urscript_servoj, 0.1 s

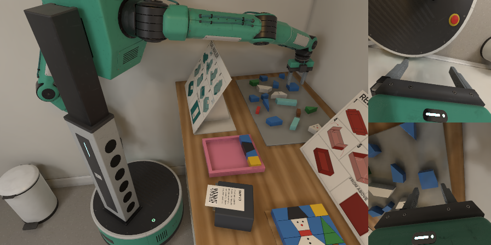R joints 77 47 -111 33 -69 67 -50, 668 -650 919, -1 0 -100, 55 -84 -1, 58. L joints -27 14 -26 66 1 -36 69, 85 241 467, -1 0 -100, -64 76 0, 110. Torso joints 782. Base. Camera -564 -813 1593, 63 45 -63, 55 -83 -5
servoj([1.3469, 0.8250, -1.9377, 0.5799, -1.1974, 1.1648, -0.8737]) # right
rq_move(120) # right
servoj([-0.4695, 0.2523, -0.4537, 1.1577, 0.0147, -0.6333, 1.2027]) # left
rq_move(0) # left
set_torso([0.782])
set_base([0.000, 0.000, 0.0000])

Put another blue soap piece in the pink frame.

servoj([1.3242, 0.8115, -1.9301, 0.5523, -1.1892, 1.1566, -0.8885]) # right
set_base([0.000, 0.000, -0.0001])
